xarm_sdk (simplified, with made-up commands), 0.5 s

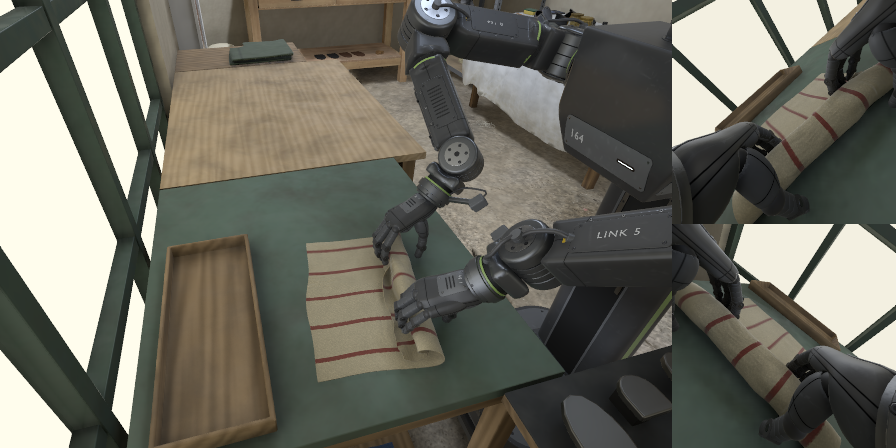R 498 10 22, 8 13 -99, 99 6 9, 56, tips 12 5 104, 17 74 105, 3 73 105, -10 73 102, -23 74 92. L 514 151 22, 5 -14 -99, -95 29 -9, 56, tips 13 -5 104, 18 -73 105, 3 -73 105, -11 -73 103, -23 -75 91. Base. Camera 751 518 527, -19 -77 -61, -97 25 0
right.set_servo_cartesian([498.2, 10.1, 21.5, 174.8, -7.1, 94.1])
right.set_gripper_position(588)
right.move_thumb(12.4, 4.9, 104.2)
right.move_index(17.4, 73.7, 105.5)
right.move_middle(3.1, 72.9, 105.2)
right.move_ring(-10.1, 73.4, 101.9)
right.move_little(-22.5, 73.7, 92.1)
left.set_servo_cartesian([514.0, 150.5, 22.1, -175.0, -7.1, -107.3])
left.set_gripper_position(588)
left.move_thumb(12.9, -4.9, 104.4)
left.move_index(17.7, -73.3, 105.4)
left.move_middle(3.5, -73.1, 104.9)
left.move_ring(-10.7, -73.3, 102.6)
left.move_little(-23.3, -75.0, 91.5)
base.move(0.0, 0.0, 0.0)

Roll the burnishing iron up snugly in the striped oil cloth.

right.set_servo_cartesian([473.7, 12.5, 62.5, 174.8, -7.1, 94.1])
right.set_gripper_position(580)
right.move_thumb(12.8, 4.3, 104.2)
right.move_index(17.2, 72.7, 105.5)
right.move_middle(2.7, 73.4, 105.7)
right.move_ring(-9.8, 73.8, 101.9)
right.move_little(-23.5, 75.2, 91.4)
left.set_servo_cartesian([490.0, 152.8, 63.0, -174.9, -7.1, -107.3])
left.set_gripper_position(587)
left.move_thumb(12.9, -5.0, 104.4)
left.move_index(17.3, -73.3, 105.1)
left.move_ring(-10.7, -73.5, 102.6)
left.move_little(-23.2, -75.0, 91.4)
